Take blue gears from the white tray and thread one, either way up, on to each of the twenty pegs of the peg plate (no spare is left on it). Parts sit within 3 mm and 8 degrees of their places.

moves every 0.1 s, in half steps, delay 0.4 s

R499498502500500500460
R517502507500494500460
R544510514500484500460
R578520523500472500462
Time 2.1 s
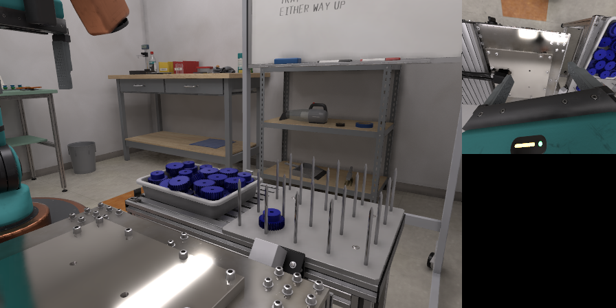C515 R428508367500600500529500596110

R604528532500462500500
R619532539500456500500
R629536541500452498500
R631536541500452498500
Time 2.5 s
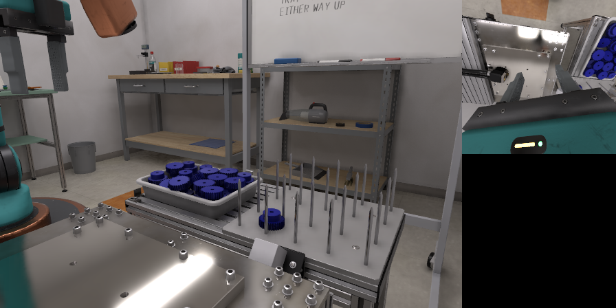C515 R432509368500600500524500597053

R631536542500452498500
R632536541500452498500
R632536542500452498500
R633536542500452498500
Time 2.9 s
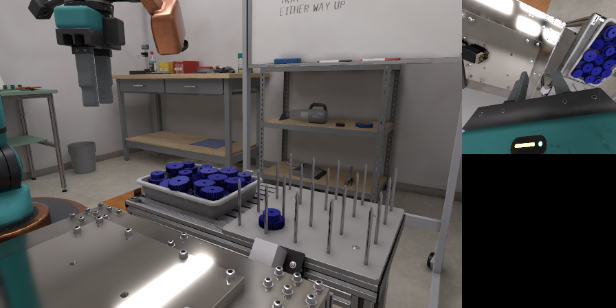C515 R452515374499600500499500600044

R630538541500452500500
R630542540502450501500
R629546539501450498500
R627552537501452498500
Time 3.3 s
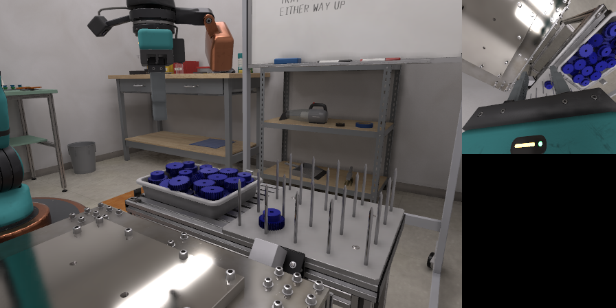C515 R474521380500600499472500596044

R624556538501452498500
R618566537501452498500
R608578534501452498500
R583582527501460499500
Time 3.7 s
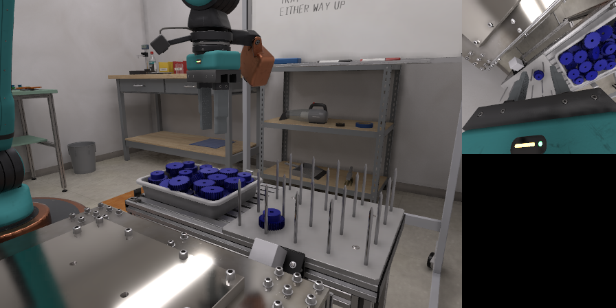C515 R496528387499600500446500584044

R556576518500472500500
R529554510499484498500
R511530504
hold
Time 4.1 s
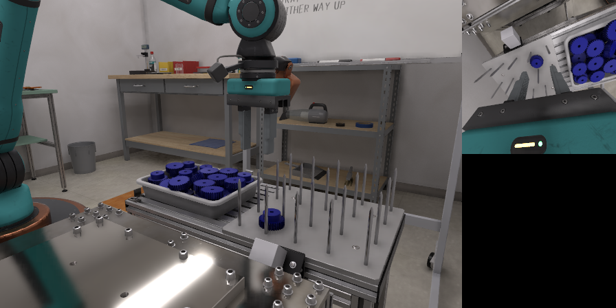C515 R515540392499600500425500567044

hold
hold
hold
hold
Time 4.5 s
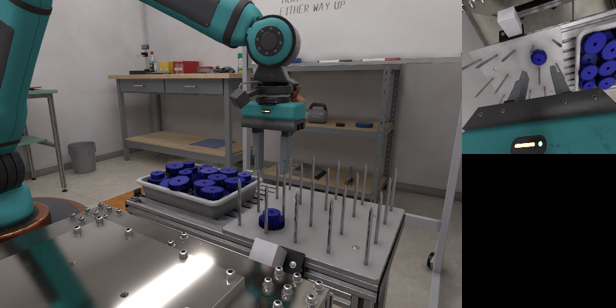C515 R520549394500600500419500559044

hold
hold
R498494501
hold
hold
R497496500
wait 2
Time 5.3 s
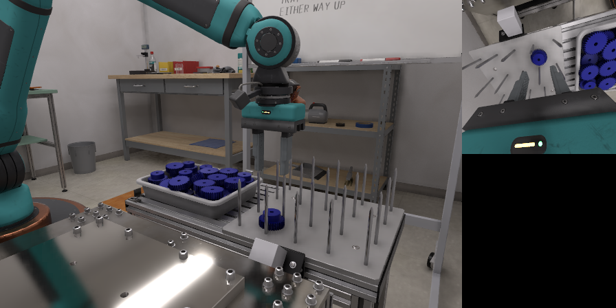C515 R520549394500600500419500559044

hold
R500526503
R502554503
R502586503
R501596502
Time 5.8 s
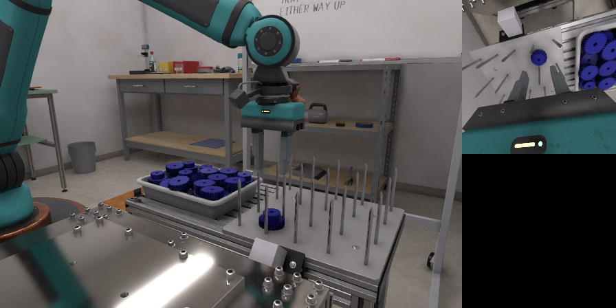C515 R520549394500600500419500559044

R498588501
R498570501
R498552501
R498536501
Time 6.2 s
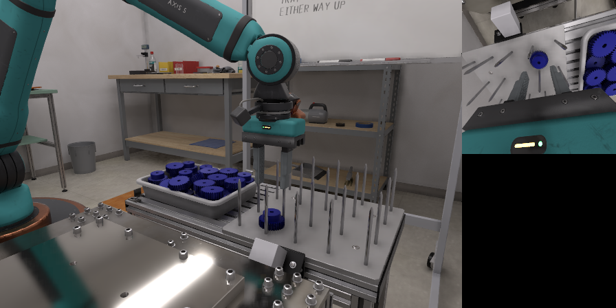C515 R520558394500600500419500559044

R498520501
hold
hold
R500498500500500500482
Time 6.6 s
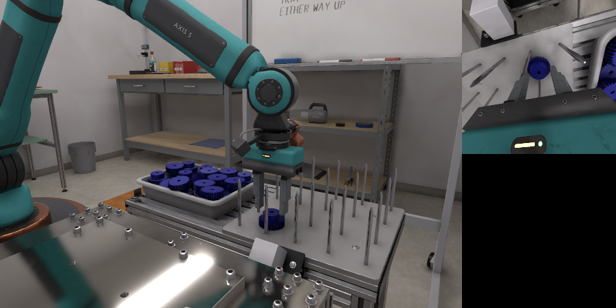C515 R521570394500600500419500559044

hold
hold
R498498501
hold
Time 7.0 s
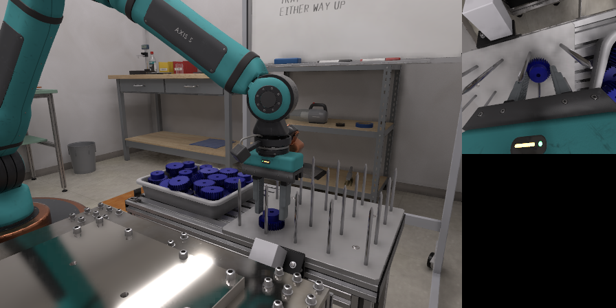C515 R520572394500600500419500559044

hold
R498468501
R498434501
R498396501
R497376500
R497384500
R500404500500502500500
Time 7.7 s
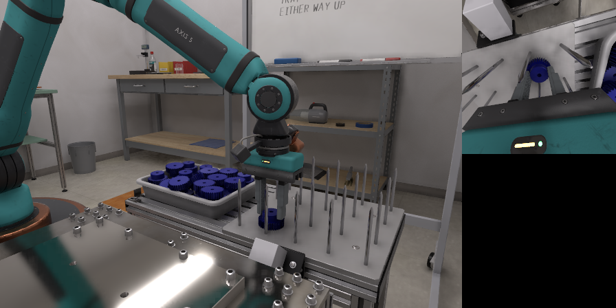C515 R521572394500600500419500559035

R500436500500514500500
R500462500500528500500
R498478501500540500500
R500486503500544500500
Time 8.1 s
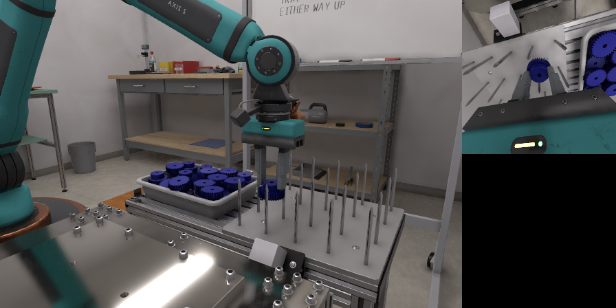C515 R520554394500600500419500559035

R501488504500548500500
R502490504500548500500
R502490504500548500500
R504490505501548498500
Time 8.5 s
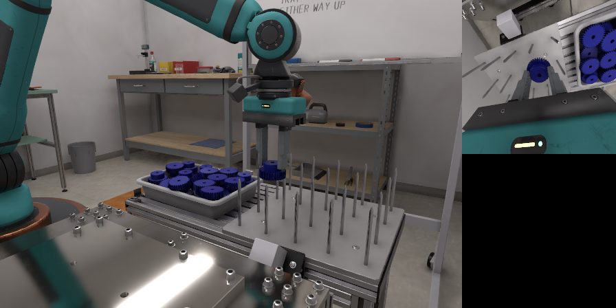C515 R521546394500600500427500569035

R506492506501550498500
R505492507500550500500
R506494507500550500500
R504494506498548499500
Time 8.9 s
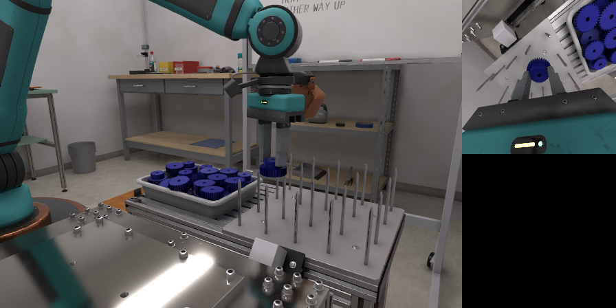C515 R521545395500600500449500586035

R504496507498548500500
R505496507500548500500
R505496509500550500500
R506496506500550500500
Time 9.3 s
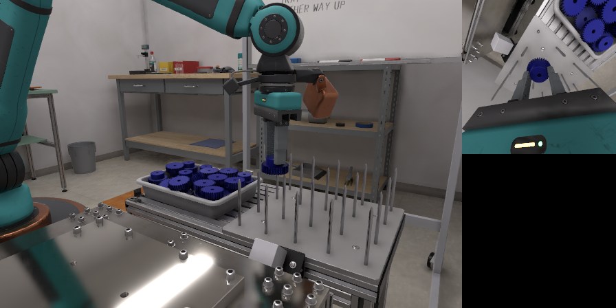C515 R522544396500600500475500597035

R506498508500550500500
R505498508500548498500
R505500507500548498500
R504498507500550500500
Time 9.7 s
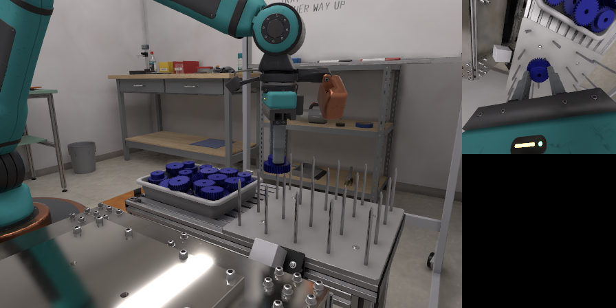C515 R523544397500600500503500600035

R504498507500550500500
R507500508500548500500
R513500512500534500500
R516502516500522500500
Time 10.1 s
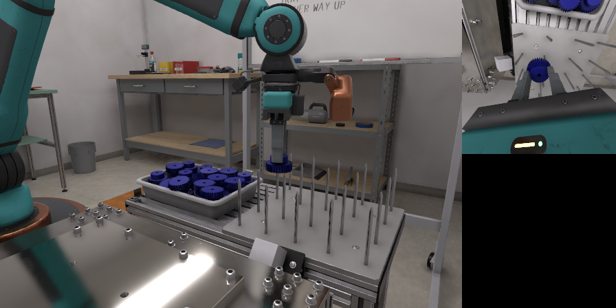C515 R524544398500600500531500595035

R514500514
hold
hold
hold
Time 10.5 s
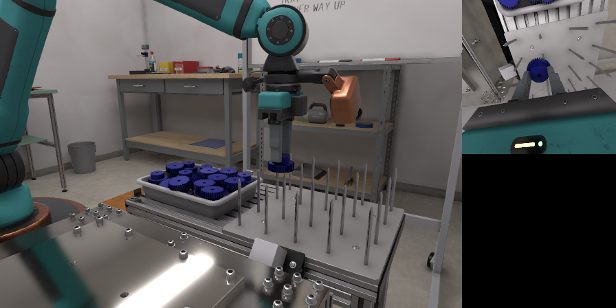C515 R526544399500600500555500583035

hold
R498498501
hold
hold
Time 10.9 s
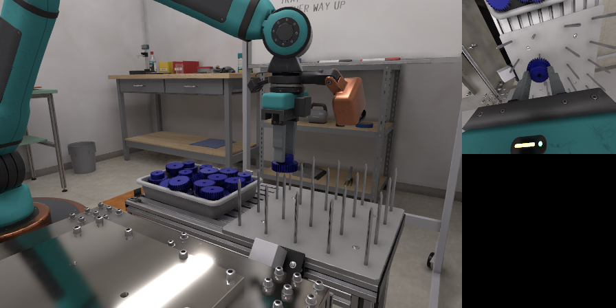C515 R528545401500600500559500581035

R500506503
R498516504
R498524504
R498530501
R498540501
R498556501
R498574501
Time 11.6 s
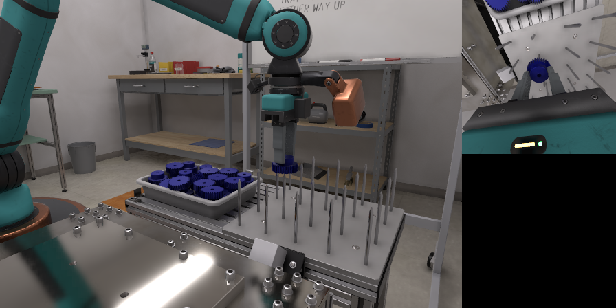C515 R528546401500600500559500581035

R498586501
R500584500
R497574500
R497556500
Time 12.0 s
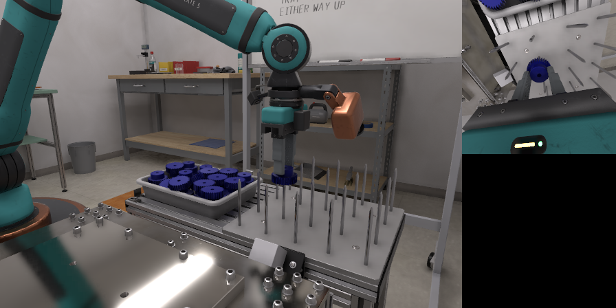C515 R528552401500600500559500581035

R497540500500500500514
R498520501500500500510
hold
hold
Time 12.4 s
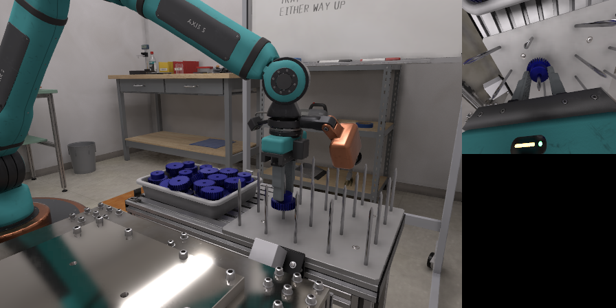C515 R528566401500600500559500581035

hold
hold
R500468500
R500434500
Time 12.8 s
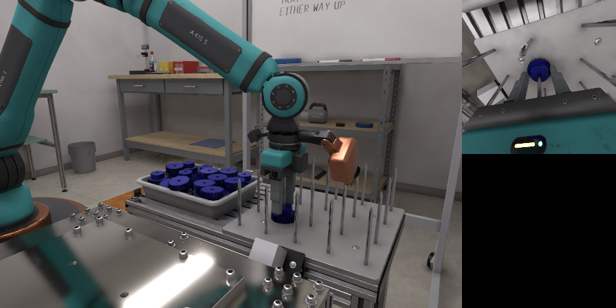C515 R528572401500600500559500581045

R497394500
R490376503500500500514
R459384512497500500500
R425410526
R390446536494500502500
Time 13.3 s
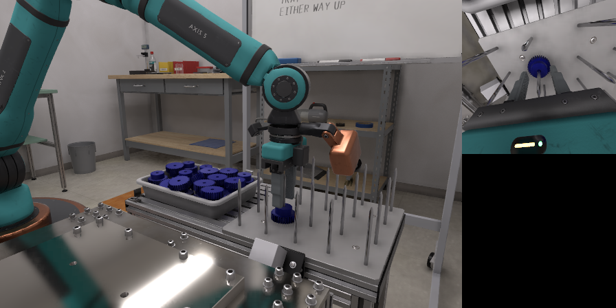C515 R528566401500600500559500581045

R372474541495500504500
R366502543494500505500
R370518542494500505500
R388528536
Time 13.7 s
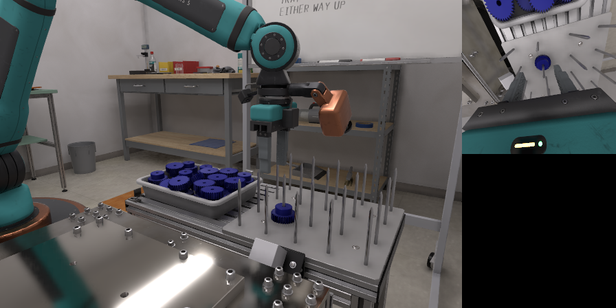C515 R520549404500600499559501581059

R414528528497500502500
R448520517
R474508509
hold
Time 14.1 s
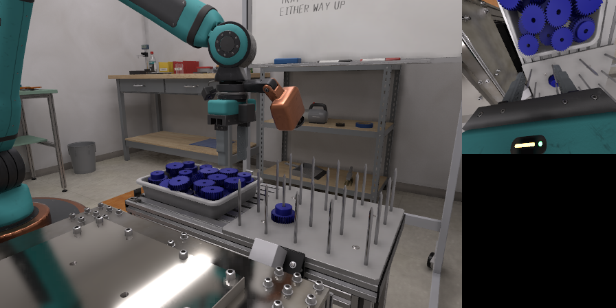C515 R499549411498600495559505581059

R496498501
hold
hold
hold
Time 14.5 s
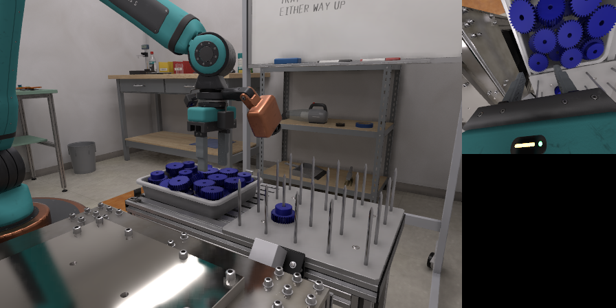C515 R491553413498600495559506581059

R499524498
R498550497
R496566495501500502500
R496562495
R498550497
R499536498
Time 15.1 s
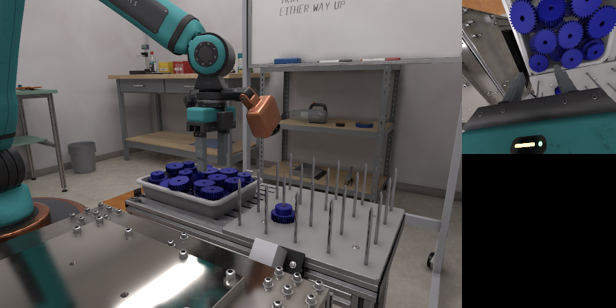C515 R490553413498600495559506581059

R497524500
hold
hold
R500498500502500499484
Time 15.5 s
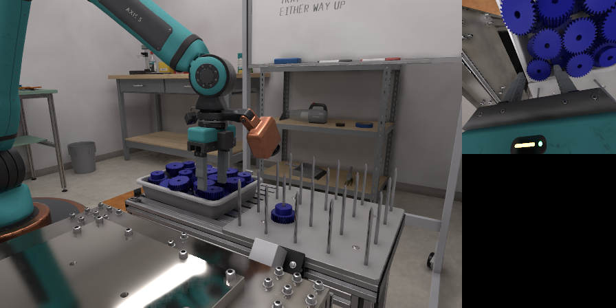C515 R490564413497600495559506581059

hold
hold
hold
R500494500
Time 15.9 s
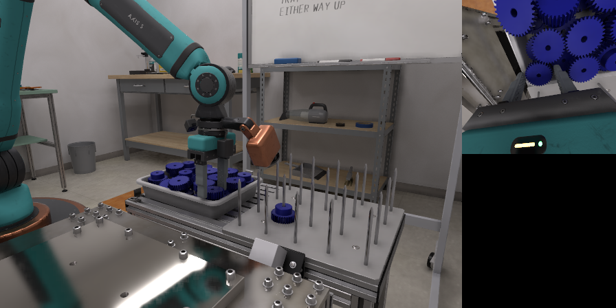C515 R490567412497600495559506581059

R500478500
R500458500
R498434501
R500418500
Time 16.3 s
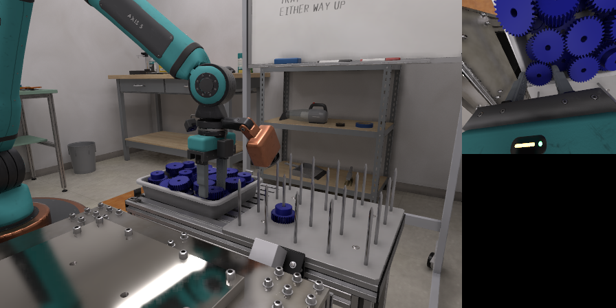C515 R490567412497600496559505581051

R506416501
R510424500
R507450500
hold
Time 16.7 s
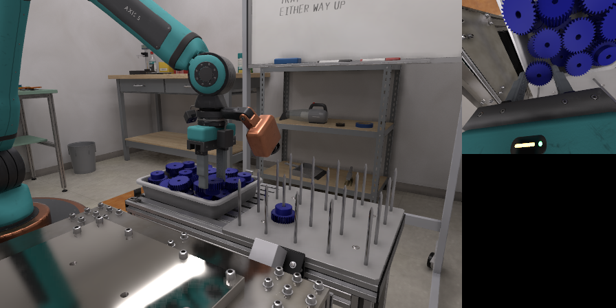C515 R490560412497600496559505581051

hold
hold
hold
R522476499
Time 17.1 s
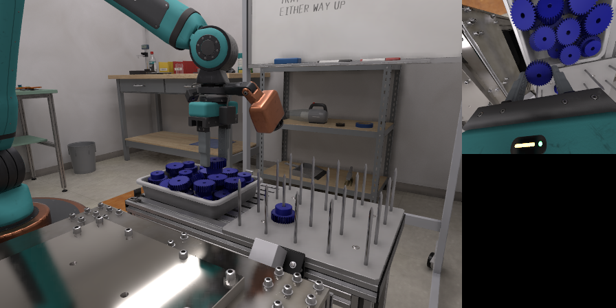C515 R492549412497600496559505581051

R549458499
R586458496502500499500
R614474496
R635490495
R644496496502500499500
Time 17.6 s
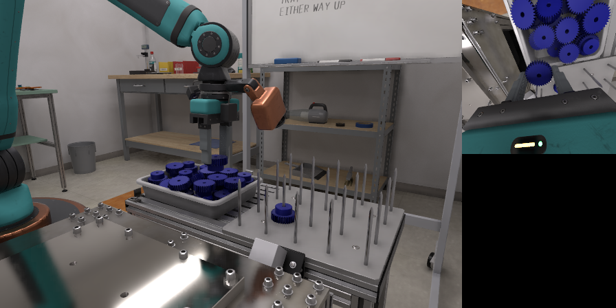C515 R493547412497600496559505581051

R645498495502500496500
R645498495
R647500494
R647500494
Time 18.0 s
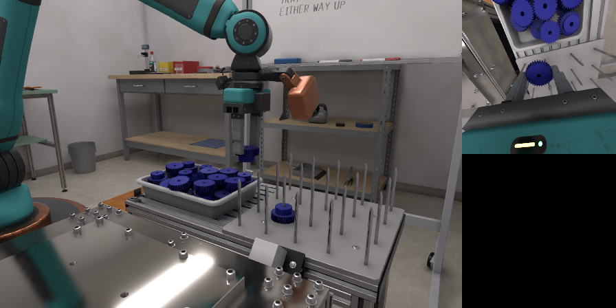C515 R512543411497600497559505581051

R647502494503500498500
R645500495
R644500493
R644500493
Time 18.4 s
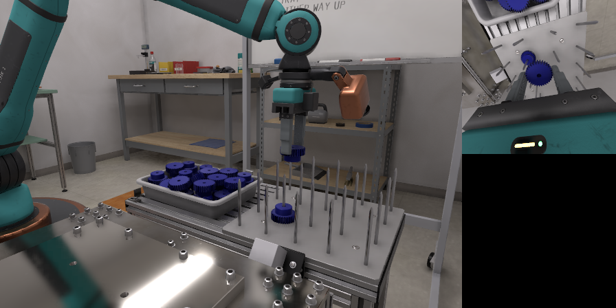C515 R537543410498600497559503581051

R644502493500500497500
R640502494502500496500
R620500494
R594500496
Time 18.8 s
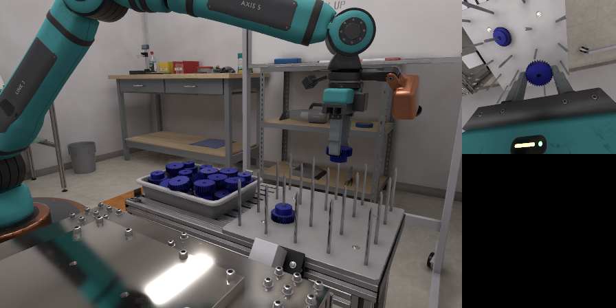C515 R561544410498600499559502581051

R555498497
hold
hold
R500496500
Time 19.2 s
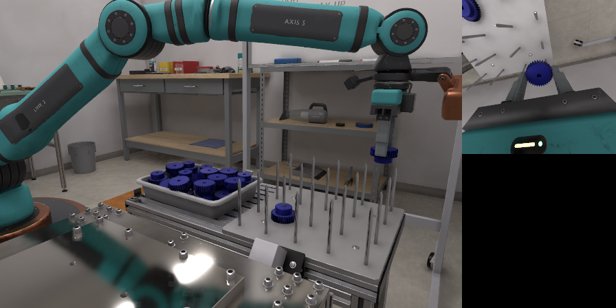C515 R583544408500600500559500581051

hold
hold
hold
hold
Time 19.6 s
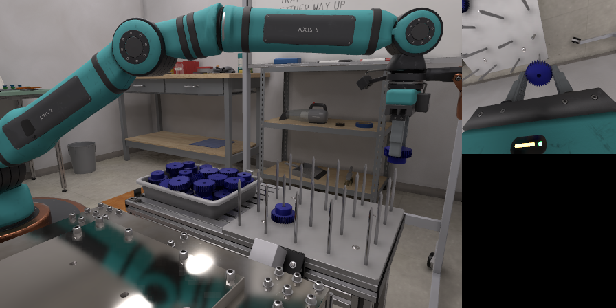C515 R588544408500600500559500581051

R497506502
R497516502
R497526502
R498530501
R497538500
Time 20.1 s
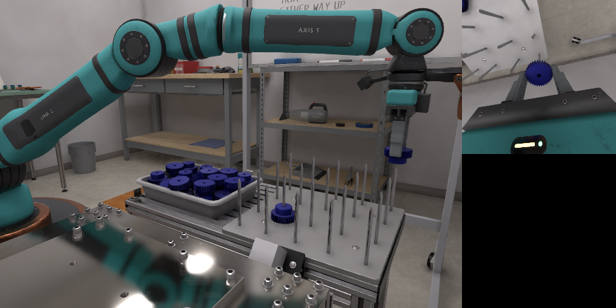C515 R589544408500600500559500581051

R497550500
R497570500
R499584498
R497590500
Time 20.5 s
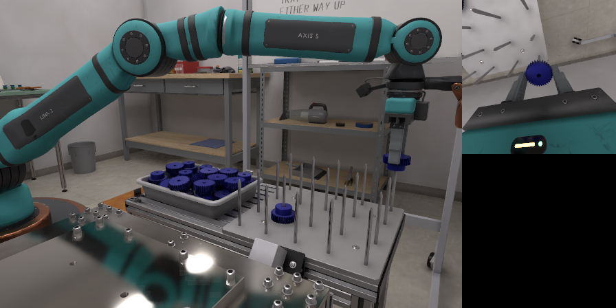C515 R589549409500600500559500581051

R497582500
R497562500
R497544500500500500514
R497524500500500500508
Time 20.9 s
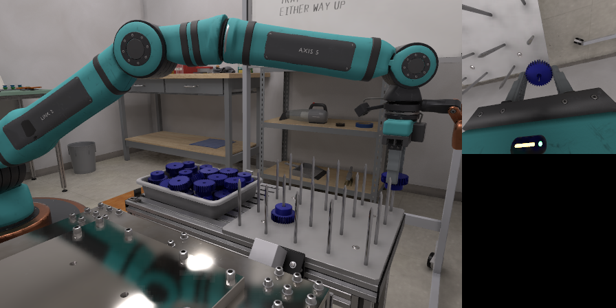C515 R589561409500600500559500581051

hold
hold
hold
hold
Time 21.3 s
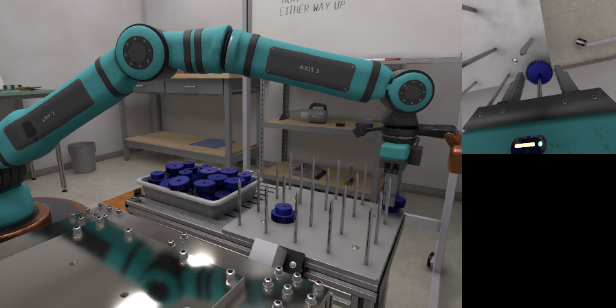C515 R589572408500600500559500581065

R498466501
R498434501
R498394501
R491374501500500500486
R461382511
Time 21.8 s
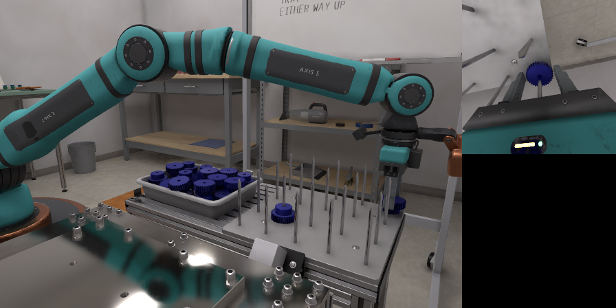C515 R588573408500600500559500581059

R427404521
R392438535
R373466540
R363486543
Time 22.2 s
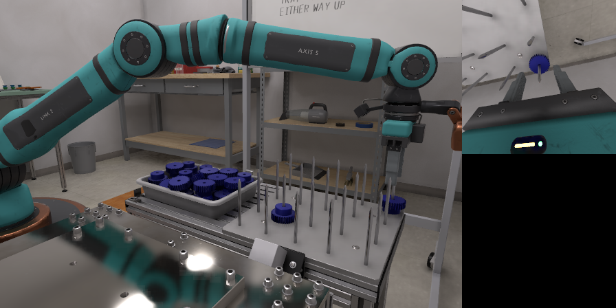C515 R588557409500600500559500581046

R359496544503500500500
R356496543
R356496543
R358496542
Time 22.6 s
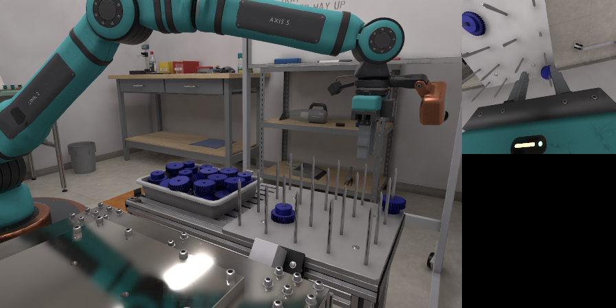C515 R571547414500600500559500581045

R359496544
R359498544501500502500
R359498544
R359500544
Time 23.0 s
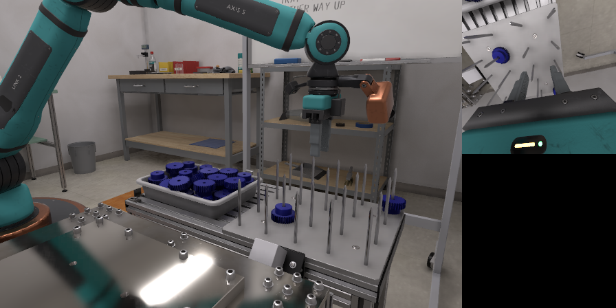C515 R548547421500600501559499581045

R359502545501500502500
R359506545
R359508545
R359510542
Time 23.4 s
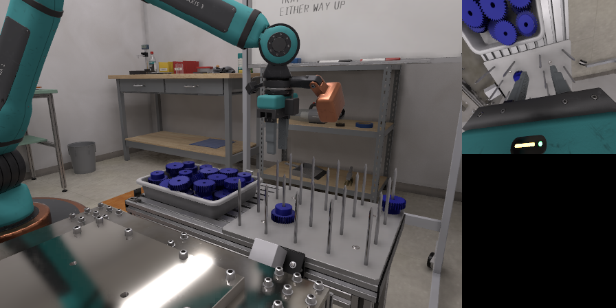C515 R525547429500600501559499581045

R359510542503500500500
R362512543
R367512542
R385510536501500502500
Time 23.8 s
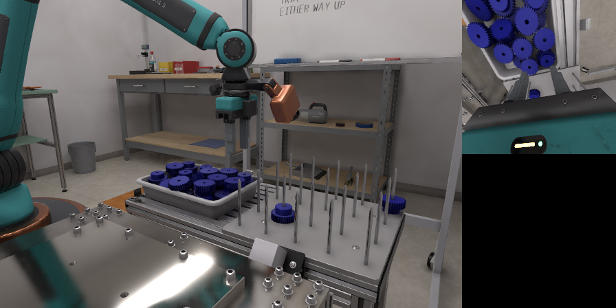C515 R502549436500600501559499581045

R412508529
R445504516
hold
hold
